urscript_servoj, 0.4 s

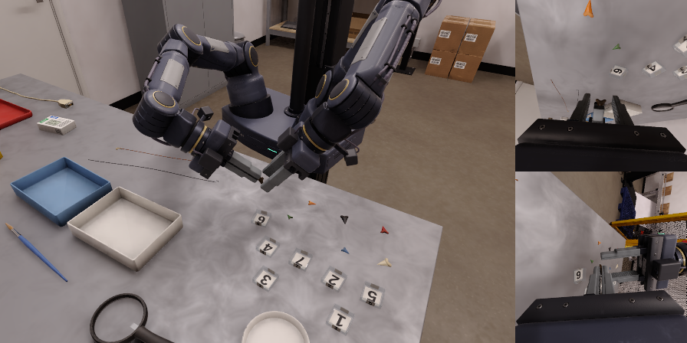R joints -23 76 29 37 11 81 1, 482 254 93, -49 67 -56, -32 46 83, 2. L joints 35 12 15 104 20 50 -89, 466 280 88, 36 -50 -78, 81 59 -1, 40. Torso joints 422. Camera 872 603 501, -60 -52 -61, -67 75 2
servoj([-0.3933, 1.3205, 0.5072, 0.6477, 0.2004, 1.4104, 0.0114]) # right
rq_move(249) # right
servoj([0.6082, 0.2011, 0.2615, 1.8177, 0.3569, 0.8772, -1.5603]) # left
rq_move(162) # left
set_torso([0.422])

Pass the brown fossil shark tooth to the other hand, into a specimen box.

servoj([-0.4240, 1.3031, 0.4419, 0.6934, 0.1649, 1.2745, 0.0970]) # right
rq_move(254) # right
servoj([0.6921, 0.0896, 0.2157, 1.7515, 0.3812, 1.0897, -1.6276]) # left
